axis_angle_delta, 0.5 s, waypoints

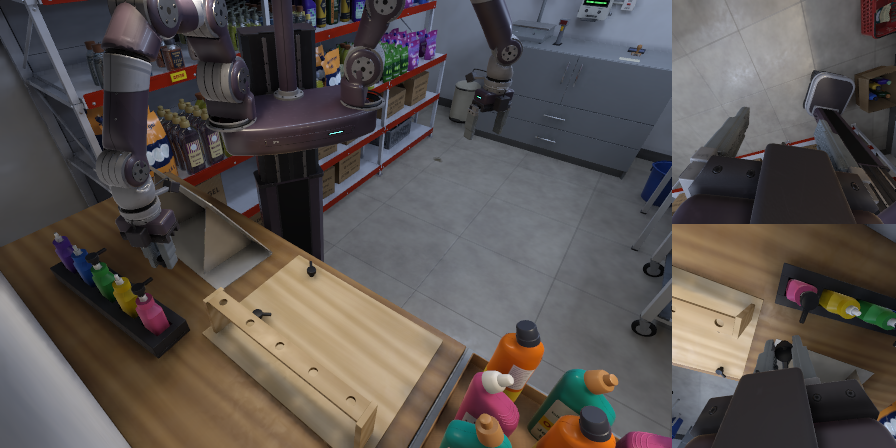R 366 -405 209, 0 1 -100, -48 -88 -1, 24. L 239 499 295, 0 0 -100, 0 -100 0, 94. Base. Camera 1009 -269 762, -72 29 -64, 37 93 1

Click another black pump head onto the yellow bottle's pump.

right position: -5.4 -11.4 0.1; rotation: -0.03 0.02 -1.00 20.1; gripper: 0.0
left position: 0.0 0.0 0.0
base: 0.0 0.0 0.0
